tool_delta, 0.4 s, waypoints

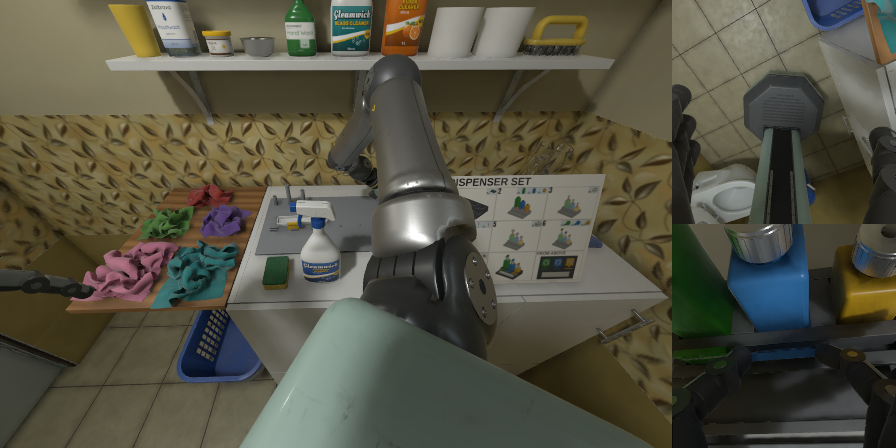R 253 499 662, 76 64 9, 6 7 -100, 46, tips 0 -33 145, 23 86 141, 0 30 146, -23 89 140. L -390 277 101, 0 100 0, 49 0 87, 126, tips 0 76 145, 23 -74 147, 0 -74 147, -23 -74 147. Base. Head -61 42. Camera 1409, 0 68 74, 100 0 0

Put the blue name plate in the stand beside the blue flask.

R498501503500500500485t500505499i500500500m500493499r500504497 L500500500500500500500 B500500500
